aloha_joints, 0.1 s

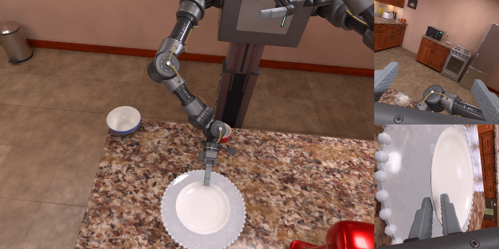R joints 69 23 -118 81 -1 -59 -152, 693 -178 37, 85 -6 -52, 52 -4 86, 13. L joints 94 16 -48 131 -56 -29 -46, 402 -104 609, 31 -95 -7, -94 -32 12, 110. Torso joints 910. Camera 1175 -253 956, -64 -2 -77, -8 100 4
[1.640, 0.274, -0.841, 2.289, -0.984, -0.498, -0.803, 1.00, 1.206, 0.396, -2.054, 1.410, -0.013, -1.029, -2.651, 0.12, 0.910]

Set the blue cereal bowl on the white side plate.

[1.640, 0.273, -0.841, 2.288, -0.984, -0.498, -0.803, 1.00, 1.208, 0.402, -2.056, 1.429, -0.014, -1.042, -2.651, 0.12, 0.910]
